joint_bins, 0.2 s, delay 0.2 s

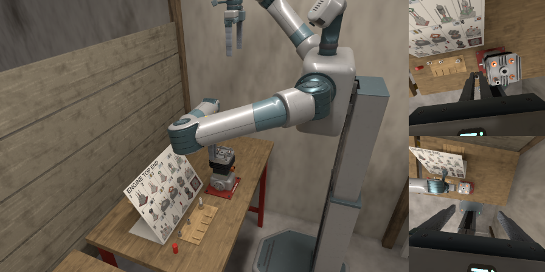R joints 134 24 -90 103 -47 98 -98, 438 -60 705, 0 0 -100, 0 -100 0, 128. L joints 81 40 -97 124 -103 83 83, 476 162 256, 0 0 -100, -4 -100 0, 13. Torso joints 924. Base. Camera 50 1110 977, 38 -78 -50, -91 -40 -6

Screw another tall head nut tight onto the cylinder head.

128 128 128 128 128 128 128 255 125 111 134 118 128 134 203 0 128 128 128 128
